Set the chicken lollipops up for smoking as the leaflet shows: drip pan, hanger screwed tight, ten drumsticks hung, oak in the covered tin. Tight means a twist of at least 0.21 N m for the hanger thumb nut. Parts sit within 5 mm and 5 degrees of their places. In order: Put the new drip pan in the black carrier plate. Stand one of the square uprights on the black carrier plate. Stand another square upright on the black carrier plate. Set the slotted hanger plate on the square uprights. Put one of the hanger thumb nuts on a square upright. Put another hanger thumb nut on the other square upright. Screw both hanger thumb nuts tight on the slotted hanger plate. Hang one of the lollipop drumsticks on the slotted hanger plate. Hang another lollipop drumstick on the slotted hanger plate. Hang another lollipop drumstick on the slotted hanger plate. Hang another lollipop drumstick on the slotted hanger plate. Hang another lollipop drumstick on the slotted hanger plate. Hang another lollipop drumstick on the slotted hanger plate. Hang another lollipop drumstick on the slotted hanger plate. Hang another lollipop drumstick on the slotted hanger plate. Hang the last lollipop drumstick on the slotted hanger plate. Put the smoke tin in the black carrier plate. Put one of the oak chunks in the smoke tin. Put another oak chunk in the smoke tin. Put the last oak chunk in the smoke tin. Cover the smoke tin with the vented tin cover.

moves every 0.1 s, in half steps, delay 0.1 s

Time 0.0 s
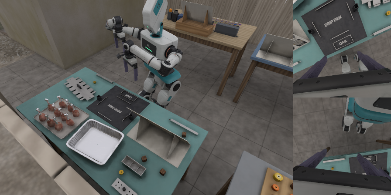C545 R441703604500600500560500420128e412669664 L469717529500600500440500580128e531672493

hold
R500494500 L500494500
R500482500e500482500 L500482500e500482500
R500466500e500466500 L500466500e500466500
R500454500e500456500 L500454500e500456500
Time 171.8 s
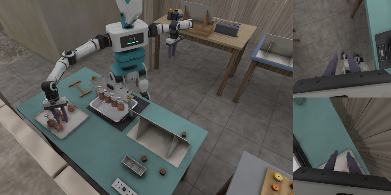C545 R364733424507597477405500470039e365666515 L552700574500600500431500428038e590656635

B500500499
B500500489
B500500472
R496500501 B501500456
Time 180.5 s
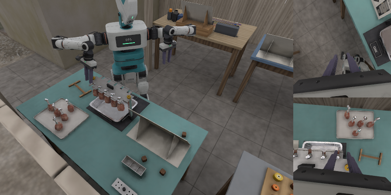C545 R388706497483597483429500571039e337655547 L540700552500600500416500445038e590656603

R378506461500542500500e468518542
R378514461500544500500
R384536464500544500500
R395558466500544503500
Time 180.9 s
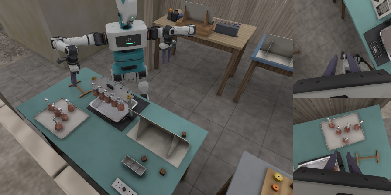C545 R365709490480597489452500588039e332659553 L540700552500600500416500445038e590656603

R420582473498540504500
R446598482498534504500
R469586490497524502500
R488562496498514501500
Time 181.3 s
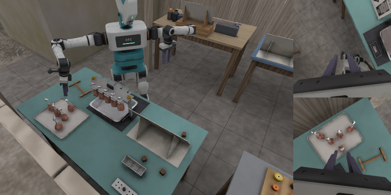C545 R349729485477597496480500598039e330664555 L540700552500600500416500445038e590656603

R499530498498506501500
R502508499
hold
hold
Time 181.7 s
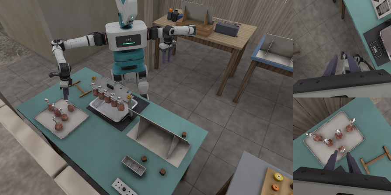C545 R348733485476597496483500599039e331665555 L540700552500600500416500445038e590656603

hold
R497502500503496493500
R496502498504492485500
R493502497506486477500
R492502499506482474500
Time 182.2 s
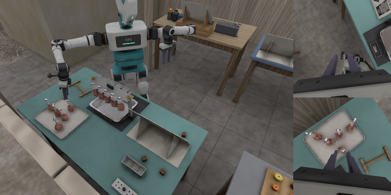C545 R348733485481598497480500598039e330665556 L540700552500600500416500445038e590656603

R493502500506486477500
R494500499505490482500
hold
R500500500500498497500
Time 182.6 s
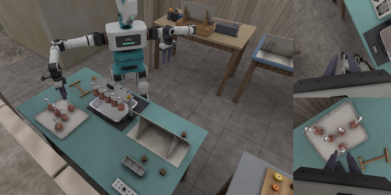C545 R346734484499600500470500595039e329666557 L540700552500600500416500445038e590656603

R500500500
hold
hold
R500520500
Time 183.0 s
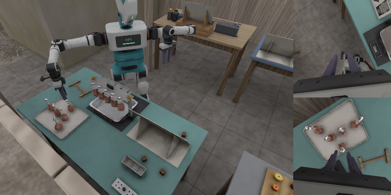C545 R346734484500600500469500595039e329666557 L540700552500600500416500445038e590656603

R500542500
R498548501
R500540500
R501524502
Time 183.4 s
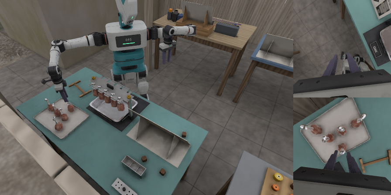C545 R346741484500600500469500595039e329667557 L540700552500600500416500445038e590656603

hold
hold
hold
R499500498498500501481
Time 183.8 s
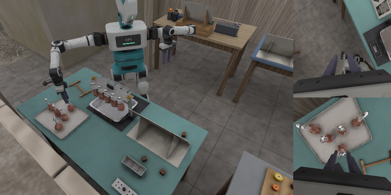C545 R346744485500600500469500595039e329668557 L540700552500600500416500445038e590656603

hold
hold
hold
hold
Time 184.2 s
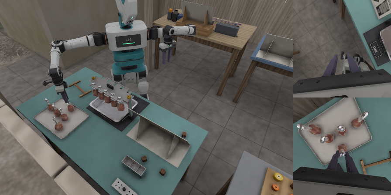C545 R346744484499600499469500595024e329668557 L540700552500600500416500445038e590656603

hold
R501496502
R501476502
R502448499502498499500
R504414499502494499500e503482500
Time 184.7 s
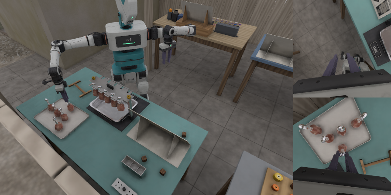C545 R346738484500600500468500595024e329667558 L540700552500600500416500445038e590656603

R509388499499490498500e504474495
R510374498499490498500
R509370499502490499500
R509368499502490499500
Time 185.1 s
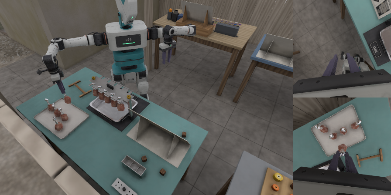C545 R348711484501600500461501592024e330661555 L540700552500600500416500445038e590656603

R512370499502488499500
R512380499502490499500e528450473
R513392498500490497500e528432485
R525394504499490498500e530412498
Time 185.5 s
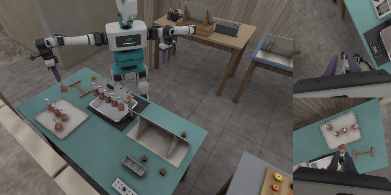C545 R350688484503600501455501589024e335654551 L540700552500600500416500445038e590656603

R542388512499490498500e537402511
R567396522498488497500e536412516
R592418533497488495500e527436518
R609448541497488495500e514462517
